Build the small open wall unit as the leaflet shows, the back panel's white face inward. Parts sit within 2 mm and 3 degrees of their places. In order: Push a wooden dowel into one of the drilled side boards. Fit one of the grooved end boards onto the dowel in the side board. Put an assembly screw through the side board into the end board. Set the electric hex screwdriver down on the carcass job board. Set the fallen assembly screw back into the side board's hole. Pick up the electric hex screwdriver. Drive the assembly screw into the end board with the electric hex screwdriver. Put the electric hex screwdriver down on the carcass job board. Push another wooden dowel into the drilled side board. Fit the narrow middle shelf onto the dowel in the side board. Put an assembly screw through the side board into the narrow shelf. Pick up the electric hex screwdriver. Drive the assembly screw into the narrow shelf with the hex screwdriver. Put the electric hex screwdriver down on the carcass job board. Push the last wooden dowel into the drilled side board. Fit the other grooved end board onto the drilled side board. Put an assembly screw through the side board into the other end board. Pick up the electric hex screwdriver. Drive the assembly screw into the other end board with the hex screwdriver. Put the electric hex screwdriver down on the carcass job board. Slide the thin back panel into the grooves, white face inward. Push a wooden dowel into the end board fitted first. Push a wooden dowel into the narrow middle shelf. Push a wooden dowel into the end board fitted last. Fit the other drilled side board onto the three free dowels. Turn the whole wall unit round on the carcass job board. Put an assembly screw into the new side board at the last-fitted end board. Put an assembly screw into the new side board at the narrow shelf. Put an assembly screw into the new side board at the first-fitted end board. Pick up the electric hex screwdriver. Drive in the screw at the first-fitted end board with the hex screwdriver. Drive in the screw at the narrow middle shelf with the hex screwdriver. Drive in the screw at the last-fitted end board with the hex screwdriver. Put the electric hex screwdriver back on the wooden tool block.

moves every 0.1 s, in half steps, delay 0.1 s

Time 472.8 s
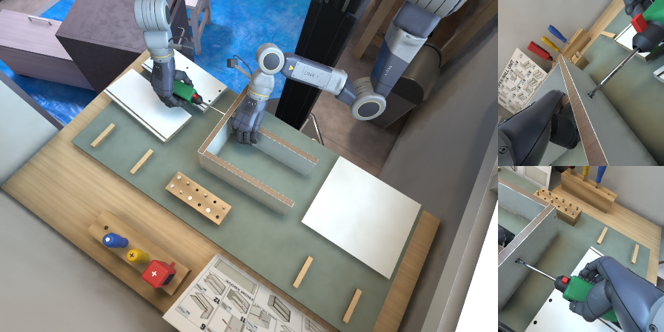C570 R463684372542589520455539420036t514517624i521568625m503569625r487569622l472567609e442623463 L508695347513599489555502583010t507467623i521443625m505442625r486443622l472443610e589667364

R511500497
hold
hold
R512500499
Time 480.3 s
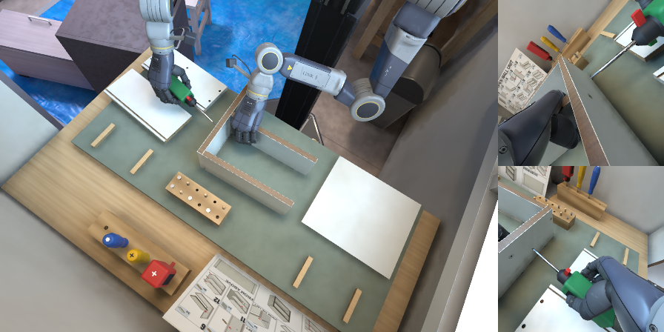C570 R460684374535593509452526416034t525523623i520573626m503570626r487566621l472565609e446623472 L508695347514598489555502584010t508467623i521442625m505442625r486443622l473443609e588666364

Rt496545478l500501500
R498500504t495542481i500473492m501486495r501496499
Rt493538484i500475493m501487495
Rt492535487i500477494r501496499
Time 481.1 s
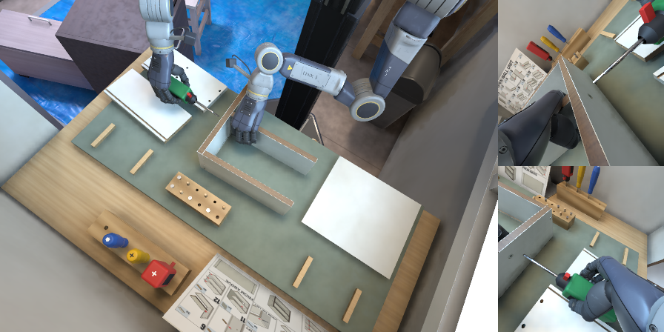C570 R459684374535593509452526416036t516519624i520570626m505570626r488569622l472567609e446623472 L508695347514598489555502584010t508467623i521442625m505442625r486443622l473443609e588666364

Ri500483496 Lt510460480i499519491m500509495r501505498l500502499
Rt496531491i500485496m501491497l501498500 Lt503485496i500507498m500503499r500502499l500501500
Lt500501500i500499500m500499500r500499500l500499500
Rt497530491 Lt500502500i500498500m500498500r500498500l500498500
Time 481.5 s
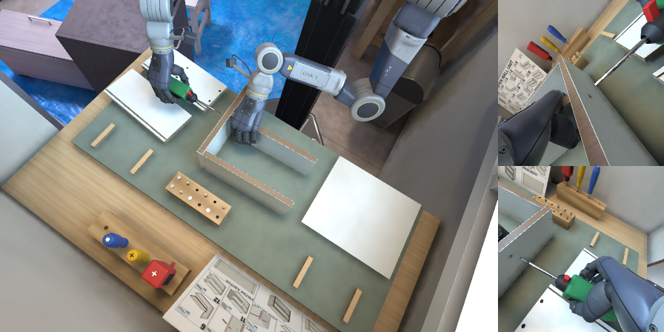C570 R459684374535593509452526416037t514518624i521569625m505570626r487570622l472569609e446623472 L507695347513599489555502584012t507469624i521441625m505441625r486442622l472443609e588666364

Ri500486497m500491497 Lt501502500i500497500m500497500r500497500l500497500
Lt501503500i500496500m500496500r500496500l500495500
L498504504t504510500i500489500m500489500r501490499l500488500
Lt505508500i500491500m499491500r501489499l500487500
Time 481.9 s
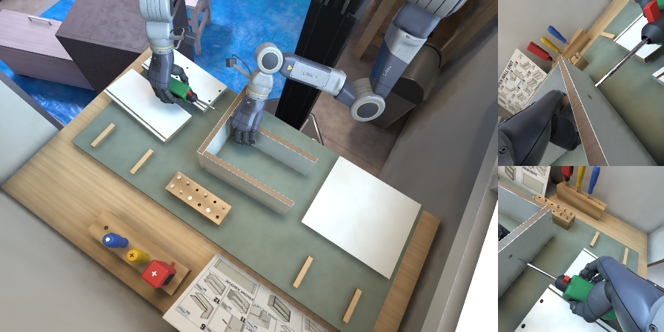C570 R459684374535593509452526416037t514518624i521569626m504570626r487570622l473569609e446623472 L507695347513599489555502583024t509474624i521435625m505435625r486437622l472436609e588666364

Lt505504500
Lt504500500m499498500
hold
Lr501500500
L500502504498500499500
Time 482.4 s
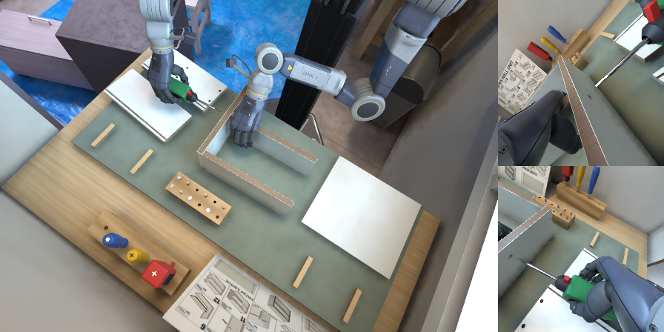C570 R459684374535593509452526416037t514518624i521569626m504570626r487570622l472569609e446623472 L507695347513599489555502584034t515478624i521429625m504429625r488429621l473427609e588666364

Rt499530492l500497499
hold
R496500503
R486500497497500501500 L498492504
R472498490496498503500 L498480504
R452498479495498506500e484492474 L498460504
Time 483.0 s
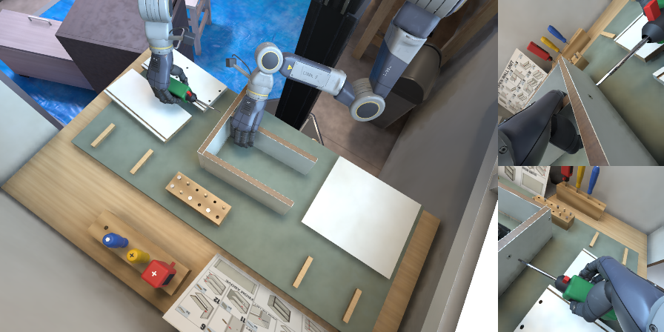C570 R458684373535593509452526416037t514518624i521569626m504570626r487570622l472569609e446623472 L508694347514598489555502584034t515478624i521429625m504429625r488429621l473427609e588666363

R431498468491498509500e483492468 L496442503499502502500
R419496462488498510500e484496467 L496430503497504505500
R413496459488498510500t500530491i499487496l500498500e484498462 L499424502496506507500
R411496458487498511500e485498460 L499428493499508511500
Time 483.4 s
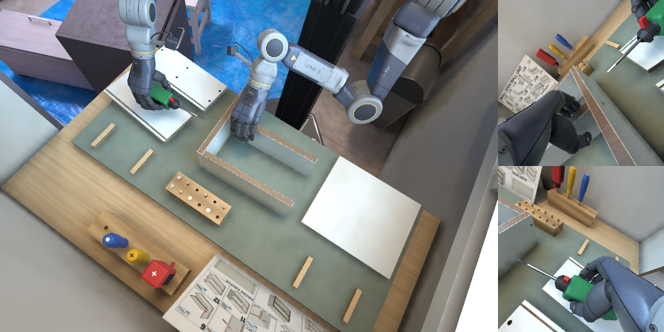C570 R444684366530595503452518414037t514518624i521569626m504570626r487570622l472569609e444623467 L507682347511599488556504583034t515478624i521429625m504429625r488429621l473427609e584665360

R411496458487498511500e486498459 L495434479500510513500
R411496458487500511500e488500455 L488444458502512513500
R412500461487500511500e490502454 L483454441506514510500
R417514468491498509500e495508454 L482464432507512508500
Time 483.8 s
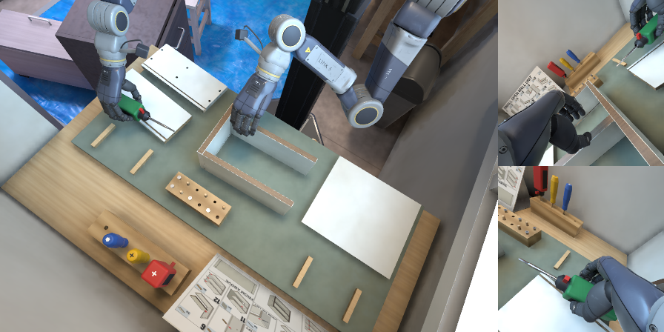C570 R422683354521597493453504412037t514518624i520569625m504570626r487570622l472569609e441624456 L506666339500599488563509577034t515478624i521429625m504429625r488429621l473427609e583662354

R425530479492498507500e497516453 L484472433507510508500
R440546489e504520462 L487480448506508505500
R455552499e505520464 L492486469504506502500
R471546503e505514473 L495494488
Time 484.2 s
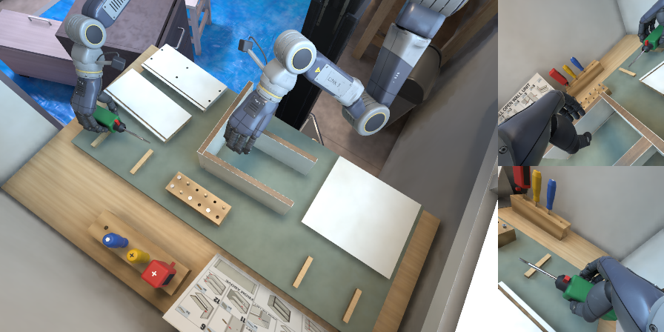C570 R409689349518598489454499411037t514518624i520569625m504570626r487570622l472569609e442627449 L503661327495600493568509573034t515478624i521429625m504429625r488429621l473427609e583659348

R485534503499502502500t501530492r501494498e504508484
R494520503
R495510504
hold
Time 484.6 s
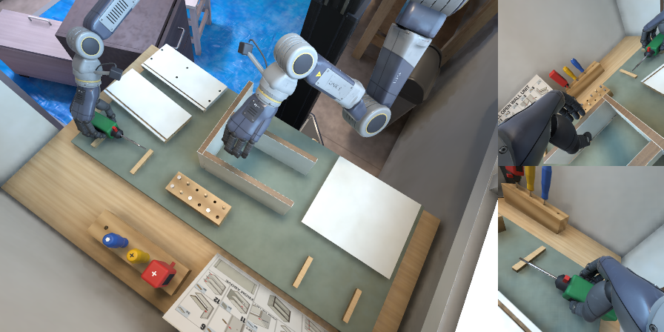C570 R405697349518598488453498412037t515518624i520569625m504570626r487569622l472568609e444631445 L502660325495600494569508572034t515478624i521429625m504429625r488429621l473427609e583659347

hold
hold
R497504501t500516497i500493498m500495498r500498499l500499500
Rt499500500i500499500m500499500r500499500l500501500
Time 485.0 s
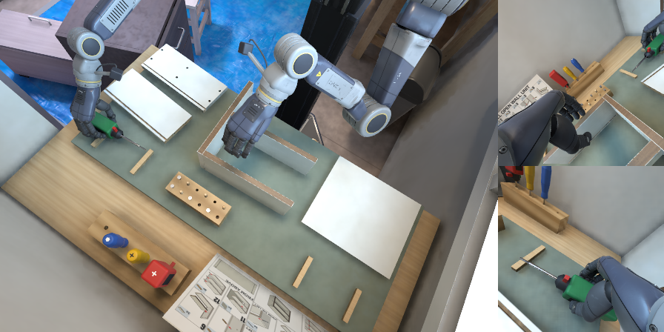C570 R405697349517598489453498412037t515518624i520570625m504570626r487569622l472568609e444631445 L502660325495600493569508572034t515478624i521429625m504429625r488429621l473427609e583659347

Rt500499500i500501500m500502500r500502500l500502500 L499500502
Rt500498500i500503500m500503500r500503500l500503500
R498504504t500497500i500504500m500504500r500504500l500504500
Rt500494500i500509500m500509500r500509500l500511500
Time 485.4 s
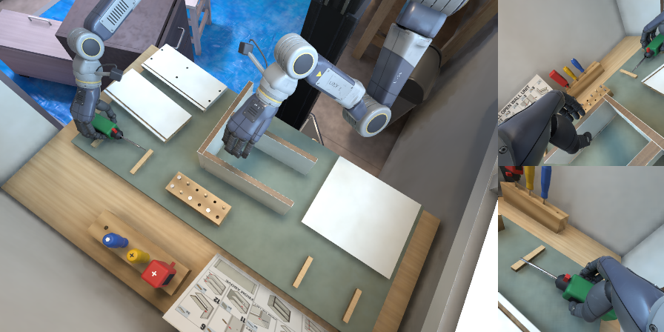C570 R405697349517598489453498412042t515515624i520572626m504572626r487572622l472571609e444631445 L502660325495600493569508572034t515478624i521429625m504429625r488429621l473427609e583659347

Rt500494500i500510500m500510499r500511500l500514500
Rt500497500i501507500l500510500
Rl500505500
hold
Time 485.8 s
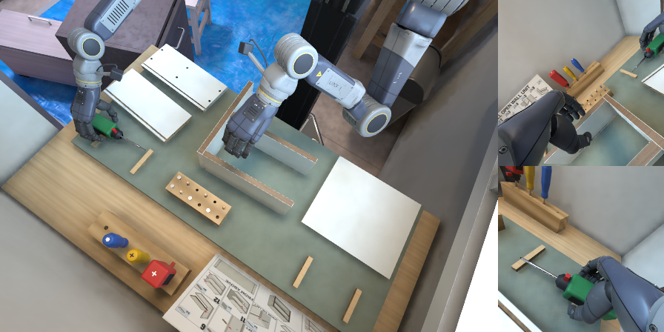C570 R405697349517598489453498412058t515510624i521582626m504583625r487583622l472585609e444631445 L502660325495600493569508572034t515478624i521429625m504429625r488429621l473427609e583659347

Rt500501500
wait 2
R495488504
R495470506
R498448508
R507430508e481458524
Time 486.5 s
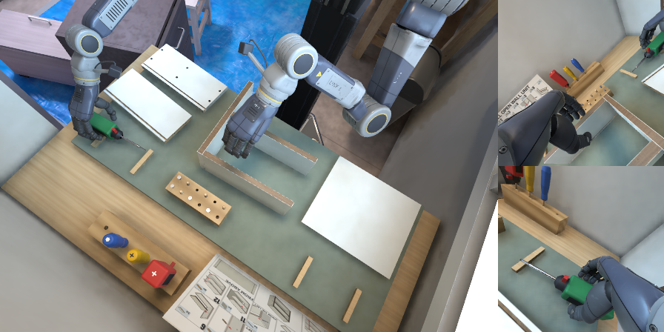C570 R405693349517598489453498412057t515511624i521582626m504583625r487583622l472586609e442629448 L502660325495600493569508572034t515478624i521429625m504429625r488429621l473427609e583659347

R525424504e481452528
R546428502e485456528
R566438499e490462527
R578450498e492468519
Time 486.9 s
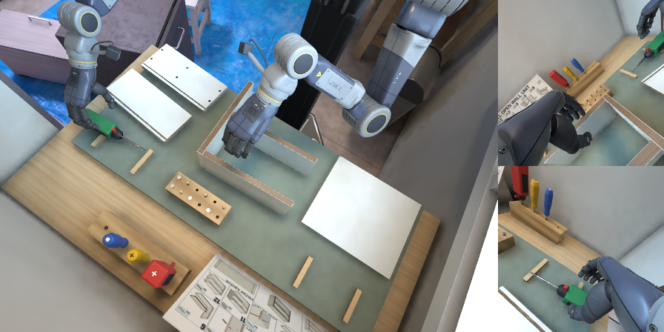C570 R413676350517598488453498412057t515511624i521582626m504583625r487583622l472586609e439620455 L502660325495600493569508572034t515478624i521429625m504429625r488429621l473427609e583659347

R579458496e493472510
R573464495e493476501 L498502504
R556474498e494484495
R534486500e494488490
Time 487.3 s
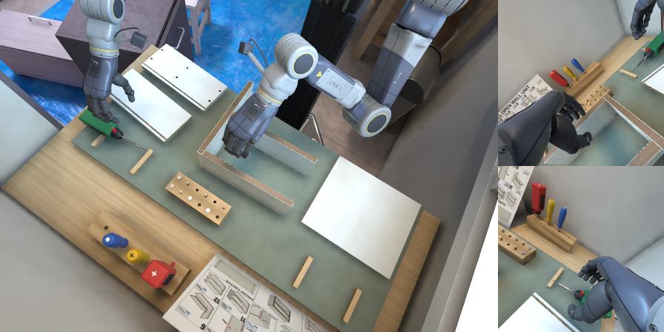C570 R430666349517598488453498412057t515511624i521582626m504583625r487583622l472586609e439616458 L502660325495600493569508572034t515478624i521429625m504429625r488429621l473427609e583659347

R515494501
hold
R499502502
hold
B500499500
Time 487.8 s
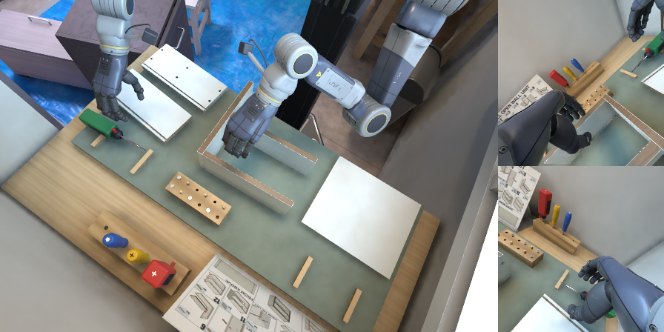C570 R433665348517598489453498412057t515511624i521582626m504583625r487583622l472586609e439615458 L502660325495600493569508572034t515478624i521429625m504429625r488429621l473427609e583659347

B495491500
B488478501
B483468501
B482466501
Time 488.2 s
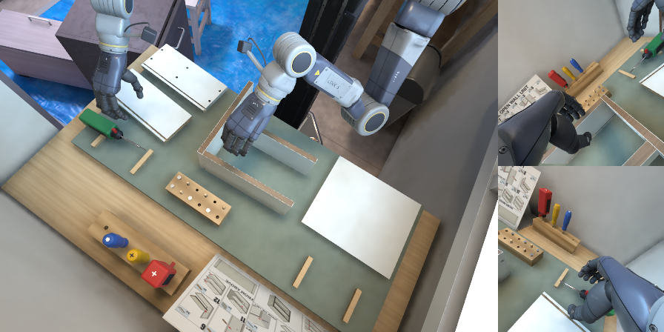C570 R431665353517598489453498412057t515511624i521582626m504583625r487583622l472586609e434615467 L500660330494600494568508573034t515478624i521429625m504429625r488429621l473427609e578658356

B485472500
B492486500
hold
hold
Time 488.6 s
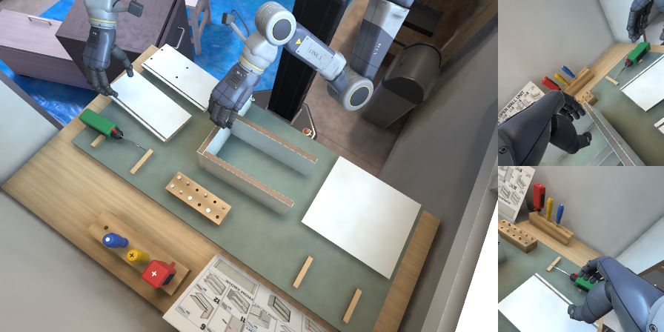C570 R426664366517598488453497412057t515511624i521582626m504583625r487583622l472586609e430615473 L495658343495600492568509572034t515478624i521429625m504429625r488429621l473427609e575659363

hold
hold
hold
hold
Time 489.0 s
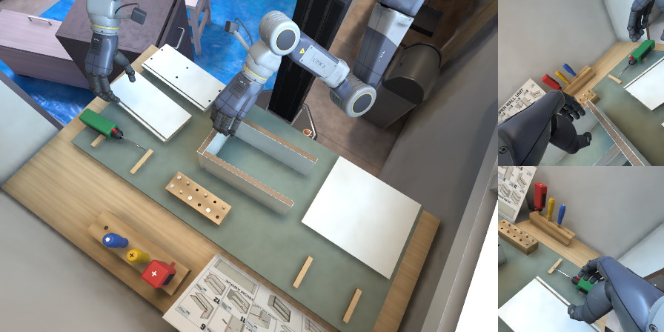C570 R425665363517598489453498412057t515511624i521582626m504583625r487583622l472586609e430616473 L494660340495600494568508573034t515478624i521429625m504429625r488429621l473427609e574658363

hold
L497506492502500501500
hold
hold
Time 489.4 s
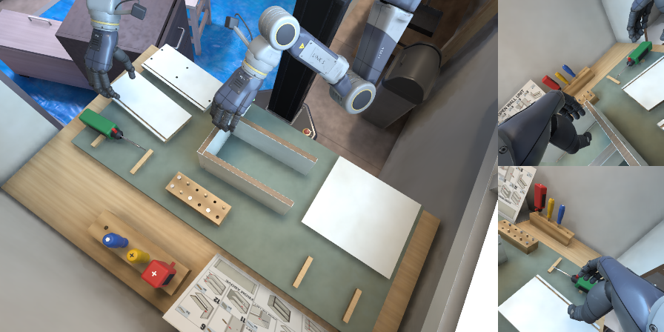C570 R425665364517598489453498412057t515511624i521582626m504583625r487583622l472586609e430616473 L494659341494600494568509573034t515478624i521429625m504429625r488429621l473427609e574659363

Lt500502501i500496501m500502499
Lt500511502i499486502m500514490r500510496l501503500
Lt500523502i496474501m501526471r501523482l504520492
Lt500529498i495472497m502522460r502529461l507534474
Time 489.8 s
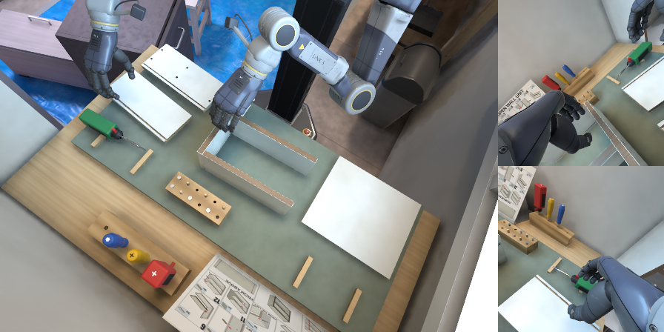C570 R425665364517598488453498412057t515511624i521582626m504583625r487583622l472586609e430616473 L494659341494600493568509572038t515481625i520424627m504434622r488431620l473427609e574658363

Lt501522497i496481496m502511464r502519453l505528458
Lm501500481r501507470l501511463
Lm500500492l500501479
Lm500500497r500500498l501500495
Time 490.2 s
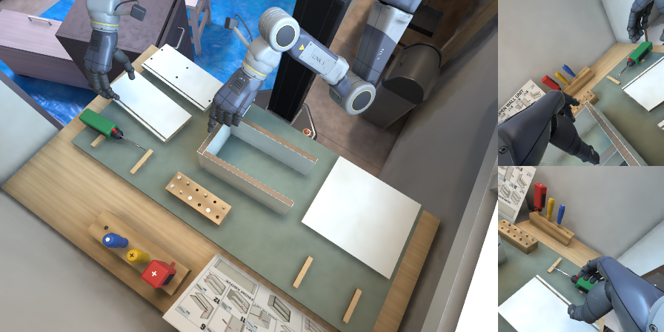C570 R425665364517598488453498412057t515511624i521582626m504583625r487583622l472586609e430616473 L494659341494600494568509572071t515511623i515395624m506455577r490460570l478461564e574658363

Lt500501500m500501498r500499496l501500497
R496504500t510505501i501508499m500502501 Lr500500498
Rt537524497i502523496m500517502r500508500l500502499 Lr500500498
Rt552547482i503541487m500543496r499523499l497509497 Lr500500499
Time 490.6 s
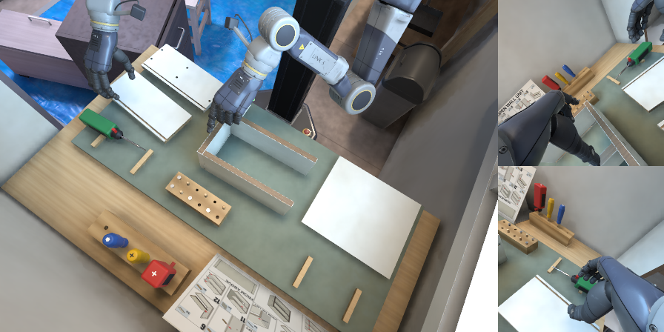C570 R425665364517598488453498412058t522514625i521587625m504585626r487584622l472586609e430616473 L494659341494600493568509572072t515512623i515395624m506456574r490460567l479461560e574658363

Rt542565464i504547477m500559481r497541491l493520491
Rt506568455i504535477m500548476r496546481l490527484
Rt485549466r497530484l492524482
Rt490521484i501505495m500507494
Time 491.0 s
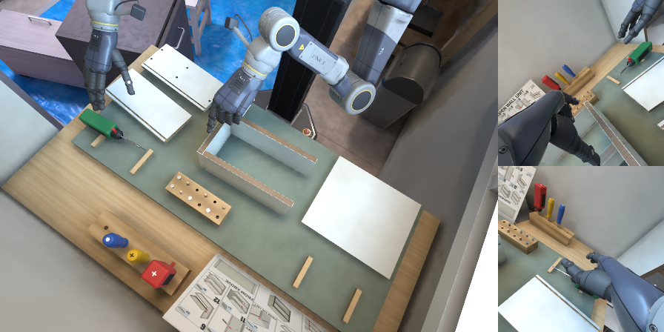C570 R425665364517598488453498412047t573579591i526637604m504644611r484626613l465606600e430616473 L494659341494600493568509572072t516512623i515395624m506456574r490460567l479461560e574658363

Rt495504498i498495505m500496503r499506494l498507493
Rt498488508i491467524m499467519r500487508l499499501
Rt489475513i491434529m500417511r503438515l503468516
Rt478462509i494424518m502406475r506406486l513430505
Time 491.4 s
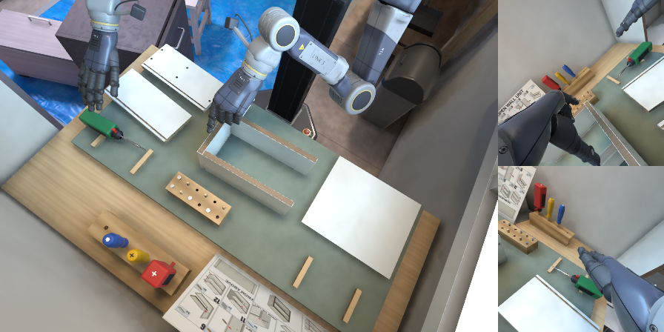C570 R425665364517598488453498412023t559598579i523632609m504640613r483637605l461620588e430616473 L494659341494600493568509572072t516512623i515395624m506456574r490460567l479461560e574658363

Rt468456497i498444503m503434452r506424454l516427473
Rt476468495m502476461r503466452l508456458
Rt487484495l506488472
Rt493494496m500499495r501500492l503499489
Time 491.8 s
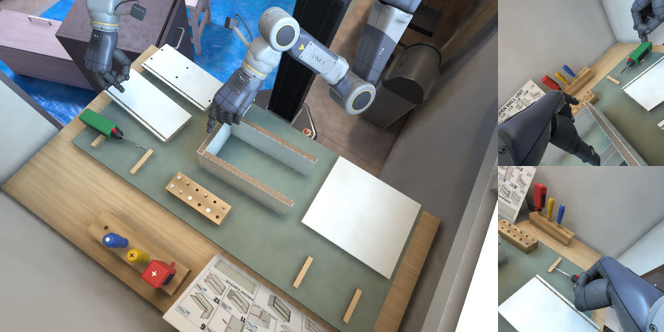C570 R425665364517598488453498412000t526548584i516554626m506544577r490540571l476539567e430616473 L494659341494600493568509572072t516512623i515395624m506456574r490460567l479461560e574658363

Rt498498498i500498499l501500495 Lt500496501i500502501
R502504501502504496500t498498498i501495499 L488502489501502498500t500488502i500510502
R509506505502508492500 L479504475501506498500t500486501i500511501
R522506509502512488500t499499499i501496499 L463506454501512498500t500489500i500513498
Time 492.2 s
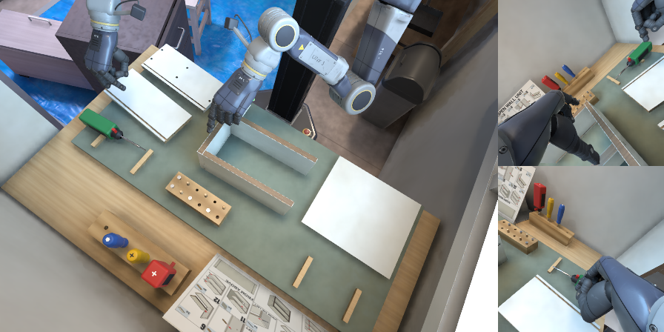C570 R426665365519598489451499413000t522545581i517550625m506543575r490540567l477539560e430616474 L493659340494600494569508572061t515505625i515402626m506456574r490460567l479461560e573657361

R535508514505518482500i500499500 L450508433502518496500t500494499i500511492
R541508517508522477500 L441508419503520495500t499495495i500514483
R544510519509524475500e499502497 L436510412503522495500t500490488i501511485
R548510521509526475500e499502497 L434516411504522497500t500489483i501509491
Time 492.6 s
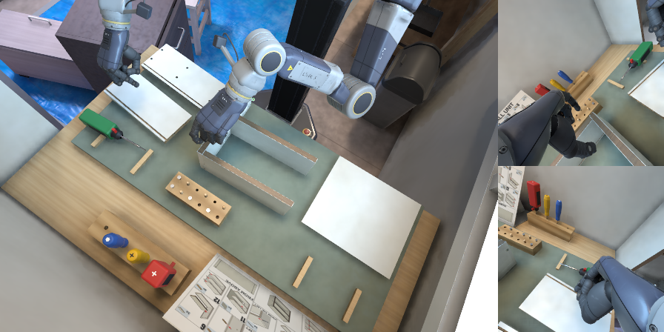C570 R435665368531594489440510421000t521544580i517548625m506543575r490540567l477539559e431618476 L483660324497600496579504562039t515493622i515421612m506456574r490460567l479461560e567649352

R550508522507524474500e500504496 L436524415503522499500t501490487i501510498
R548508521507524474500 L442538422501520498500t501490493i501511500
R546510520509526475500 L447550429501518498500t501490498i500505500
R549512519509524475500 L458570446501514498500i500501499
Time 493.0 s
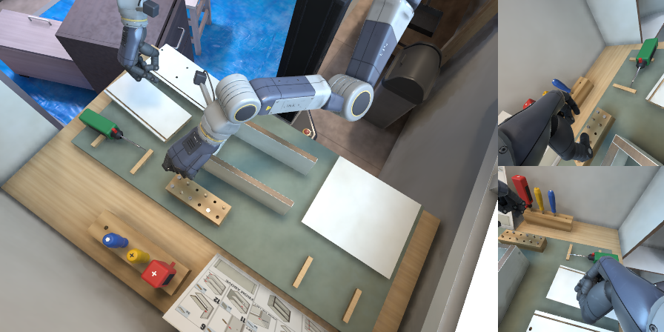C570 R446666372544589487430525433000t521544580i517548625m506543575r490540567l477539559e432620477 L472665308499600499587501550022t516481607i517432608m506456574r490460567l479461560e561640347

R552514518507524474500 L471586465500508500500t501493498i502508496m500500498r500499498l500500498
R554518517507524474500 L482586479500504500500t500501500i500502500m500499500r500500499l500499500
R557526516507524474500e507522486 L489574490t501500500m500500501l500500501
R561534514509524475500 L494550495t500499500i500501501m500500501l500500501
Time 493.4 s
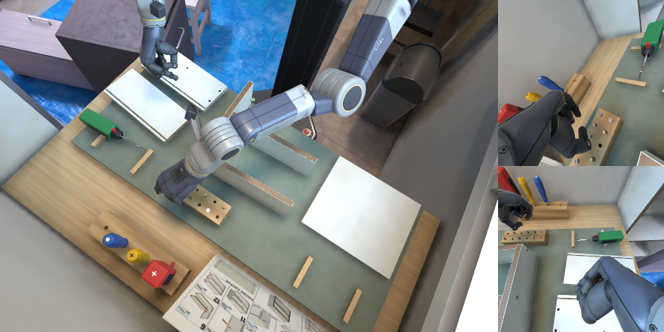C570 R461669377559579481425544451000t521544580i517548625m506543575r490540567l477539559e436626480 L465683299501600500590499543012t517473606i518437607m506456574r490460566l479461559e553636348

R564538511509526475500 L495528497t501488496i502512495m500500498r500500498l500500498
R565540509507526474500 Lt500499500i500501500m500501500r500499500l501500500
R564542511507524474500 L496506500500502500500i499495502m500500501r500500501l500500501
R564542511509524475500 Lt500504502l500500501
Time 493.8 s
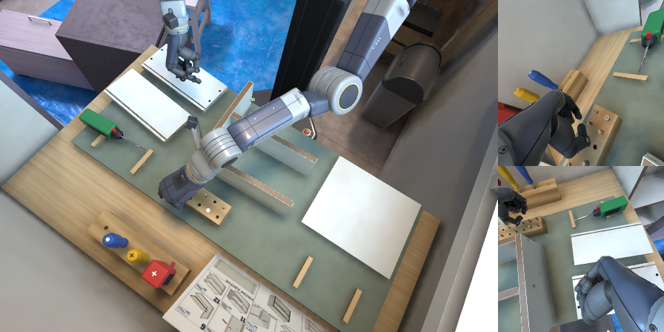C570 R476676379568568472427561469000t521544580i517548625m506543575r490540567l477539559e442636480 L465688299500600500590500543004t518468605i518441606m506457574r490460565l479461559e553637348

R564540511509524475500e528544485 L496504498
R564542511506524476500e533542488
R565544509508524477500
R561546505506520480500
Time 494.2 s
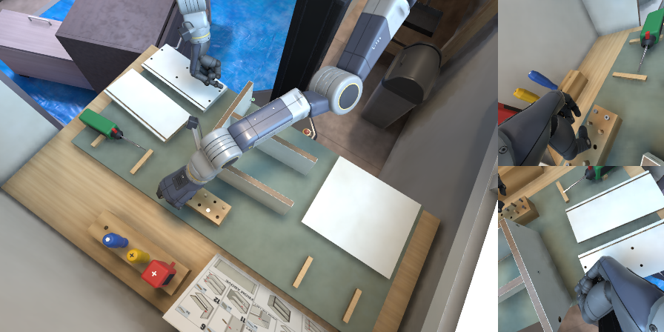C570 R492685382573556462435575487000t521544580i517548625m506543575r490540567l477539559e450644482 L465688299500600500591500542010t518470606i517435608m506456575r490460566l479461560e553637348

R552548500504516484500
R539544495503508490500
R523534494502502496500
R509520496
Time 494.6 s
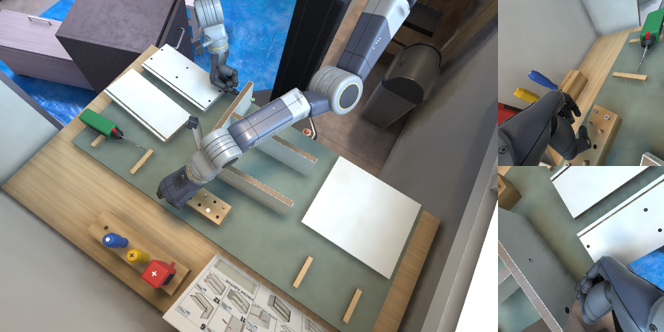C570 R503693381575550456442582495000t521544580i517548625m506543575r490540567l477539559e455650481 L465688299500600500591500542010t518470606i517435608m506456575r490460566l479461560e553637348

hold
hold
R496504500
hold
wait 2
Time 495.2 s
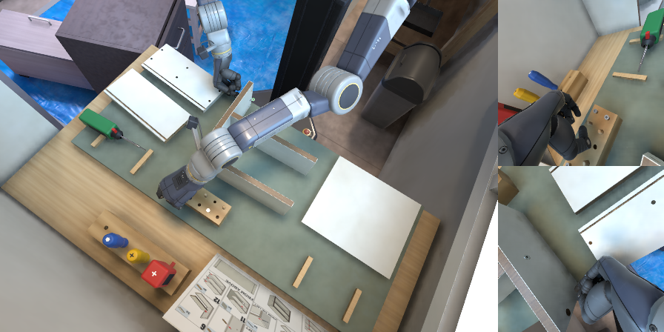C570 R504695381575550456442582495000t521544580i517548625m506543575r490540567l477539559e456650480 L465688299500600500591500542010t518470606i517435608m506456575r490460566l479461560e553637348

hold
hold
R494504499 L496506495
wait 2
R497504501
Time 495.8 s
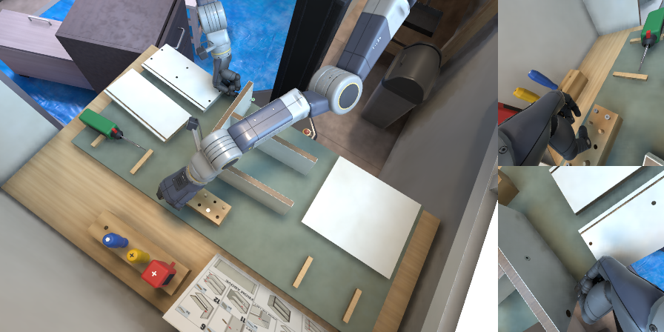C570 R504695380575550456442582495000t521544580i517548625m506543575r490540567l477539559e456650480 L465688298500600500591500542010t518470606i517435608m506456575r490460566l479461560e553636348

hold
L494506499
L493516501
L492526503
L494532503
L495530502
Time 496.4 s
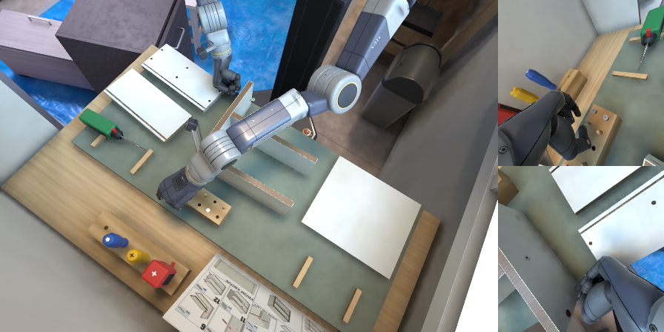C570 R504695380575550456442582495000t521544580i517548625m506543575r490540567l477539559e456650480 L465691299500600500591500542010t518470606i517435608m506456575r490460566l479461560e552637349

L496524500
L496516500
hold
hold
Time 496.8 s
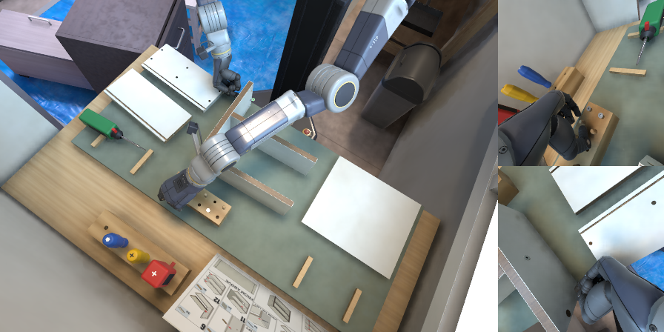C570 R504695380575550456442582495000t521544580i517548625m506543575r490540567l477539559e456650480 L464695299500600500591500542010t518470606i517435608m506456575r490460566l479461560e551637350

Lt500499500i500502500
Lt500495500i501505500
Li501505500
Li501505500
Li500505500
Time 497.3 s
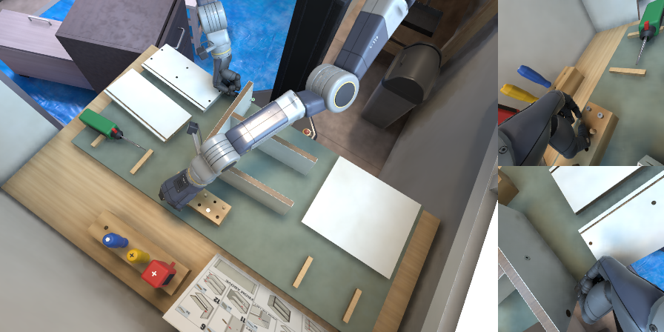C570 R504695380575550456442582495000t521544580i517548625m506543575r490540567l477539559e456650480 L464695299500600500591500542004t518467606i518439608m506456575r490460566l479461560e551637350

Li500505500
Lt500498500i501505500
Lt500497500i501505499
Lt500501500i500501499
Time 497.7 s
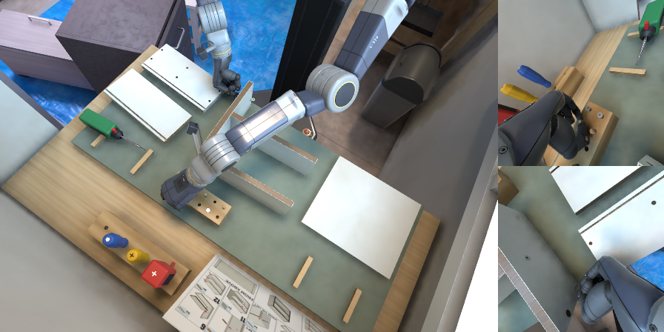C570 R504695380575550456442582495000t521544580i517548625m506543575r490540567l477539559e456650480 L465695299500600500591500542000t518465606i519444608m506456574r490460566l479461560e551637350

Lt500499499i500503498m500500498r500499498l500500499
Lt500497498m500500497r500500497l501500497
Lt501496498i501504498m500500497r500500497
Lm500500497r500500497l501500497
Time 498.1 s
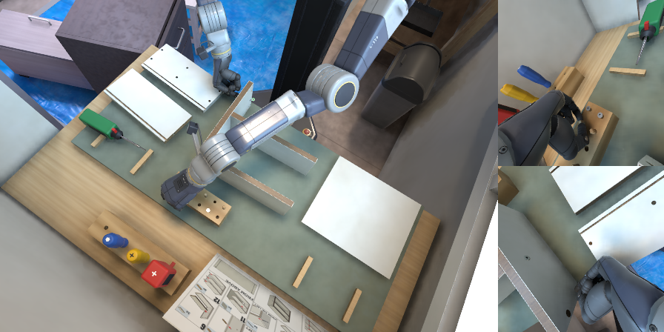C570 R504695380575550456442582495000t521544580i517548625m506543575r490540567l477539559e456650480 L464695299500600500591500542000t518465606i519446608m506456572r490460564l479461558e551637350

Lm500500497r500500497
Lm500500497r500500497l500500498
Lm500500497r500500497l500500498
hold
